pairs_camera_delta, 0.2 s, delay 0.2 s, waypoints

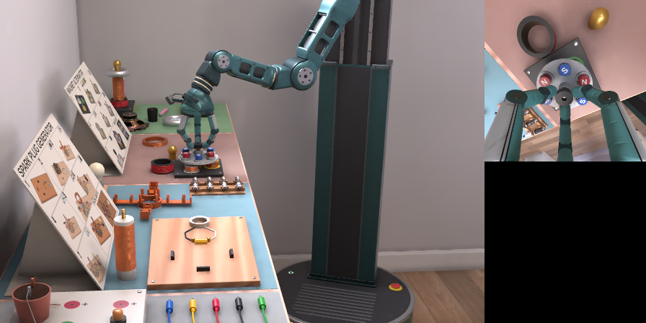R -127 -53 2022, -1 95 31, 81 -18 56, 28, tips 0 -24 151, 18 10 152, -18 11 151. Base. Camera 1470, 1 -95 -31

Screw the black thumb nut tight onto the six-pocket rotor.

position x=-1 y=+0 z=+0 rotation rx=-0.4 ry=+0.3 rz=+0.5 grip=-1 thumb thumb_x=+0 thumb_y=+0 thumb_z=+0 index index_x=+0 index_y=+0 index_z=-1 middle middle_x=+1 middle_y=+0 middle_z=-1 | base forward=+0 left=+0 turn_left=+0.0
